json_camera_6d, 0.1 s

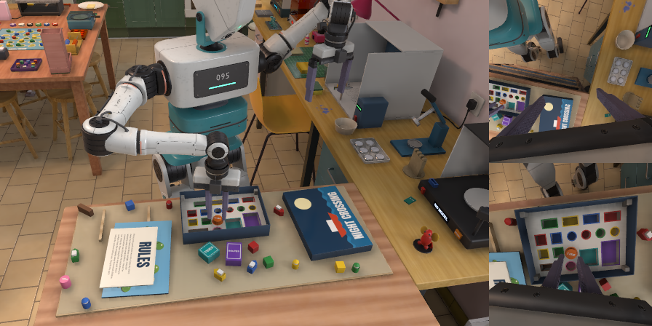R -85 158 1207, -4 79 61, 100 8 -4, 33. L 267 -232 1299, -5 79 61, 86 -28 43, 128. Base. Camera 931, 5 -79 -61
{"right": {"position": [-0.085, 0.158, 1.207], "rotation": [0.080, -0.601, 0.795, 0.996, 0.084, -0.037], "gripper": 0.033}, "left": {"position": [0.267, -0.232, 1.299], "rotation": [-0.510, -0.543, 0.667, 0.859, -0.279, 0.430], "gripper": 0.128}, "base": [0.000, 0.000, 0.000]}

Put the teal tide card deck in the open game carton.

{"right": {"position": [-0.089, 0.164, 1.164], "rotation": [0.310, -0.564, 0.765, 0.950, 0.222, -0.221], "gripper": 0.063}, "left": {"position": [0.267, -0.232, 1.299], "rotation": [-0.510, -0.543, 0.667, 0.859, -0.280, 0.429], "gripper": 0.128}, "base": [0.000, 0.000, 0.000]}
